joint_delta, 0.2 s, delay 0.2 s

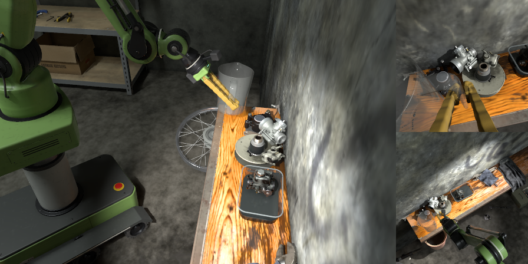R joints 40 23 151 -7 46 9, 558 -461 145, 47 -52 -72, -73 -69 3, 4. Torso joints 70. Camera -10 -1048 691, 46 62 -63, 81 -59 0

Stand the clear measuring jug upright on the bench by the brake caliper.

R484572560553494497496
